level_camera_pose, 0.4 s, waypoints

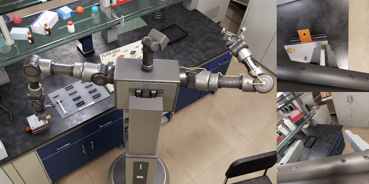R 634 1066 1433, 25 29 92, 94 18 -30, 110. L -596 1620 1118, 0 100 0, 18 0 -98, 11. Base. Camera 1710, 3 76 65, 100 -3 0
R658767608525529592594518470110 L351905529500600500518500402011 B500500500

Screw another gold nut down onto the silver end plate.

L351905529500600500548500412026
